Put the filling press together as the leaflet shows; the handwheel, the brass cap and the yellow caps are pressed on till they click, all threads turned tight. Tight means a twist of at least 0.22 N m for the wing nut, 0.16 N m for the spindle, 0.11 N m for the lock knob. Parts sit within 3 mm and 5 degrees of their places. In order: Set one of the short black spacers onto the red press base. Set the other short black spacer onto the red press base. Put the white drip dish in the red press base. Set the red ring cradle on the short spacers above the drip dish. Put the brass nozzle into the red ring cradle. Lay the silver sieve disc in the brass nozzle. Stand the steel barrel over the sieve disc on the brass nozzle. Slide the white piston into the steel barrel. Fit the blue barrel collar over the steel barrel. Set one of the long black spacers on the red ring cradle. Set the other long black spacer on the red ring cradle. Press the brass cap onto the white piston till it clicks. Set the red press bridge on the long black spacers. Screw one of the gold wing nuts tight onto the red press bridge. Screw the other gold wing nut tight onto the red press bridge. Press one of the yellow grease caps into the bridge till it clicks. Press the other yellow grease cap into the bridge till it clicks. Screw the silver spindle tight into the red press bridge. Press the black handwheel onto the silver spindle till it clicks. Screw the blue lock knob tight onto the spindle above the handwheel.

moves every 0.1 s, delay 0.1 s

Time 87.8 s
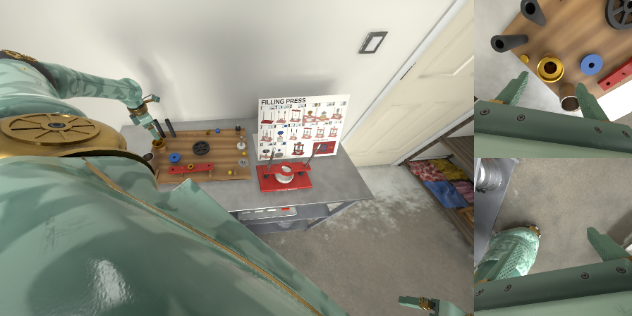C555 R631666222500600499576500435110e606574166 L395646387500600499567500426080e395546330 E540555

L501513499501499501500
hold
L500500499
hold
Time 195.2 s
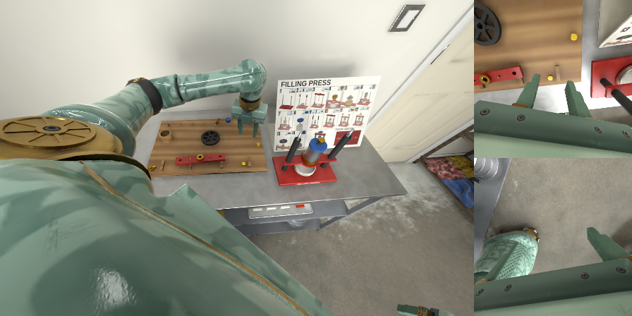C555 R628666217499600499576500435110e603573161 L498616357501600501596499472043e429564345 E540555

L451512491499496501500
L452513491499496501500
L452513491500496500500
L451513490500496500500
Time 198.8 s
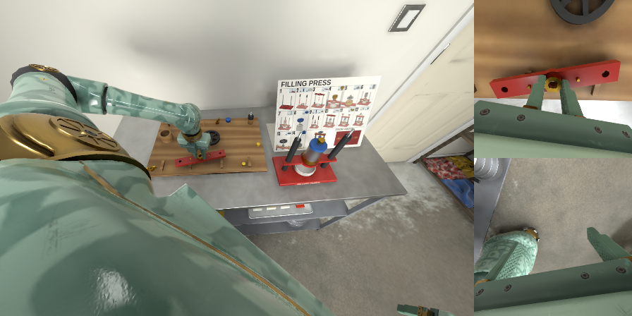C555 R628666217499600499576500435110e603573161 L458637350500600500599500484026e396549330 E540555

L527464497
L535462497
L538462497
L539463496
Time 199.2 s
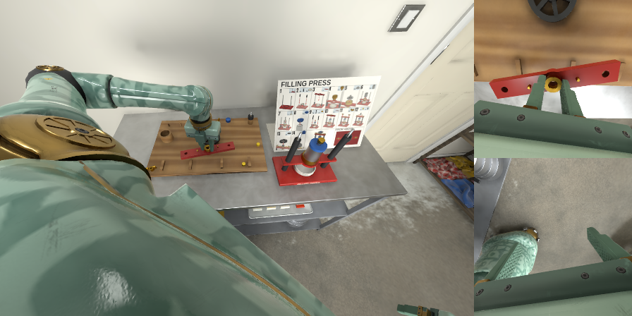C555 R628666217499600499576500435110e603573161 L474619348499600500599501484026e402553334 E540555

L540464496500501499500
L540463497
L539464497
L540463496
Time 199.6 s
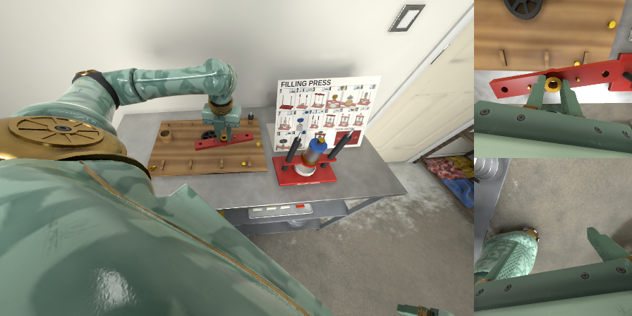C555 R628666217499600499576500435110e603573161 L489605347500600500599500483026e417558342 E540555

L539463496
L540465496
L542467496
L545470496500501499500
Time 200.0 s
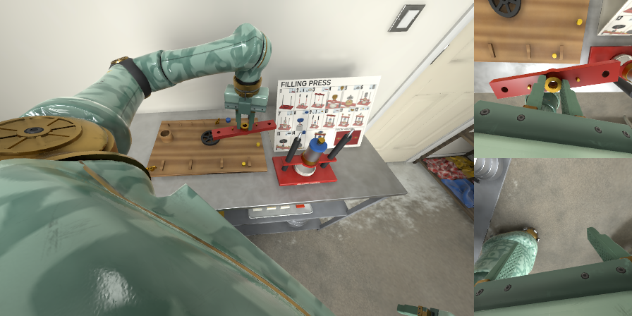C555 R628666217499600499576500435110e603573161 L510588345499600500599501483026e437552349 E540555

L547474496
L549479496
L550483495
L551485495
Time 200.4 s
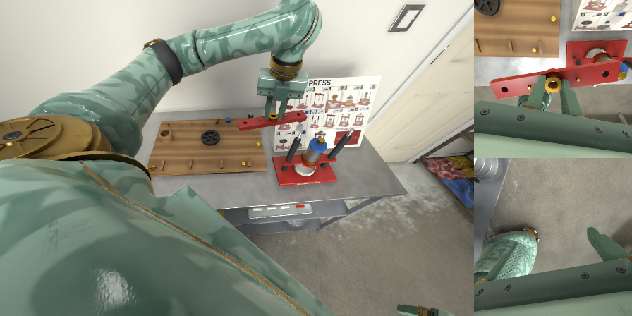C555 R628666217499600499576500435110e603573161 L531580343499600500598501482026e459545351 E540555

L551488496
L552489496500501499500
L551489495
L550491495
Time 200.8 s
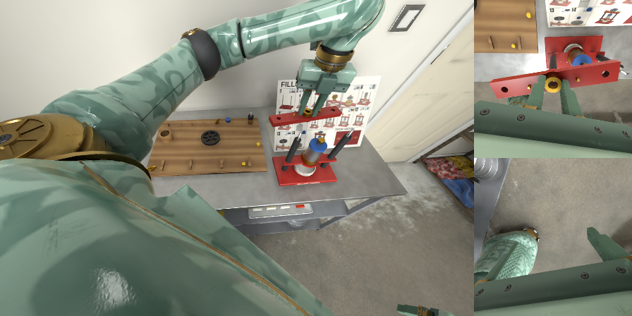C555 R628666217499600499576500435110e603573161 L551576341499600500598501482026e482539344 E540555

L546495496
L533501497
L520506499
L508506500
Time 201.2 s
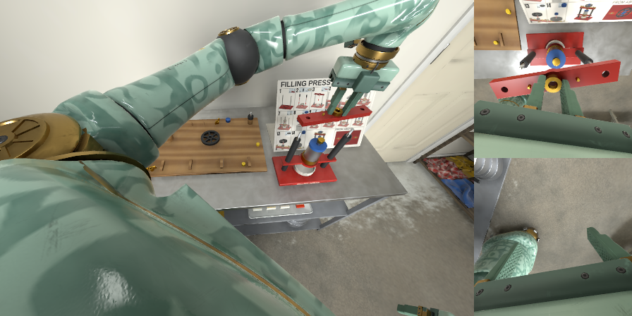C555 R627666217499600499576500435110e603573161 L567576340499600500598501482026e496538335 E540555

L501502501
hold
hold
hold
hold
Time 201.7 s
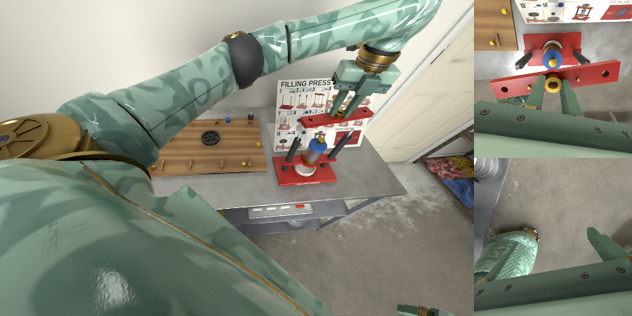C555 R628666217499600499576500435110e603573161 L567576340500600500598500482026e497539335 E540555

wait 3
L499501499500502500500
L498503499500506500500
L498504500501509500500
L499504500501509500500
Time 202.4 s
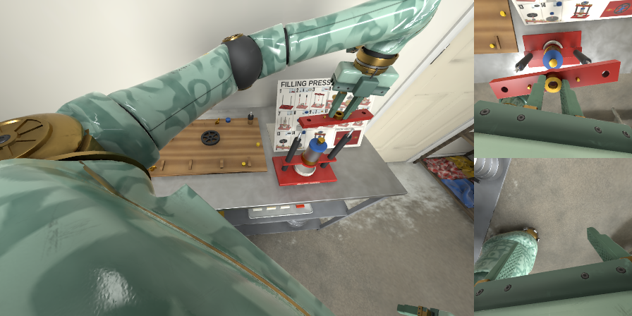C555 R628666217499600499576500435110e603573161 L567578340500600501596500474026e496540335 E540555

L499504499500507500500
L499504499
L499504500
L499504500e500508499
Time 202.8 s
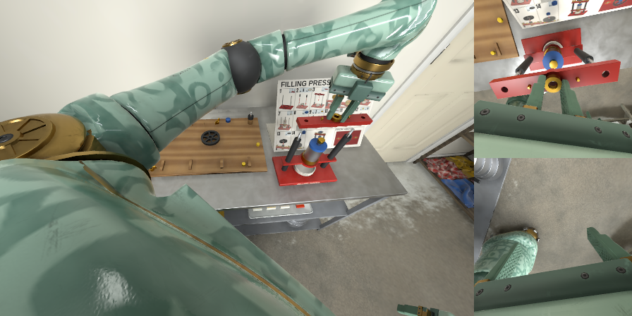C555 R628666217499600499576500435110e603573161 L567581340500600501595500468026e496542335 E540555

L499504500e501508499
L500504500e501505499
L500504499e499503500
L500504499e498503500
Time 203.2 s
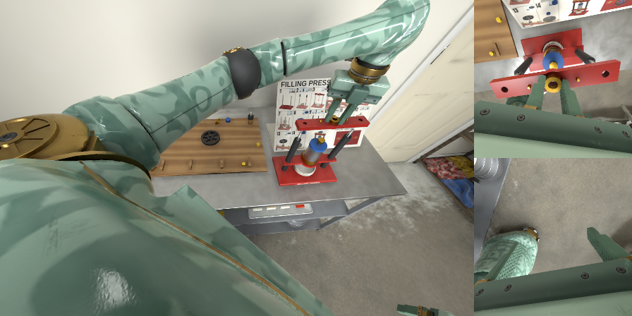C555 R628666217499600499576500435110e603573161 L567583340500600500595500468026e496545335 E540555

L499504500e500503500
L499504500e499503500
L500505499
L500504499
